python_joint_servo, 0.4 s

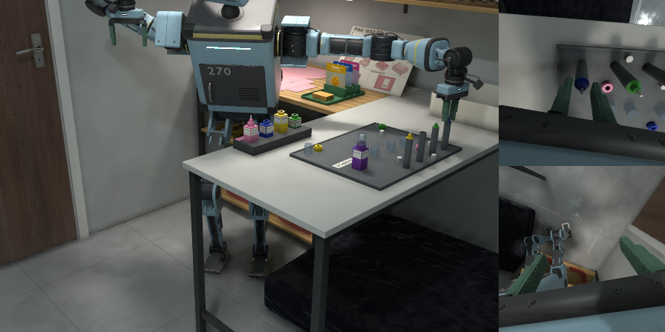R joints 52 113 17 131 134 -103 46, 268 -360 338, 0 0 -100, 0 -100 0, 110. L joints 116 86 -81 44 -94 93 0, 332 810 129, 0 0 -100, 67 -74 0, 28. Torso joints 370. Base. Camera 2261 421 736, -91 -15 -40, -16 99 0
right.servo_j([0.905, 1.969, 0.299, 2.295, 2.333, -1.791, 0.795])
right.gripper.move(0.110)
left.servo_j([2.017, 1.496, -1.409, 0.763, -1.642, 1.630, 0.000])
left.gripper.move(0.028)
torso.move(0.370)
base.move(0.000, 0.000, 0.000)

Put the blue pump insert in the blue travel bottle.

left.servo_j([2.010, 1.498, -1.411, 0.764, -1.635, 1.624, 0.001])
left.gripper.move(0.008)
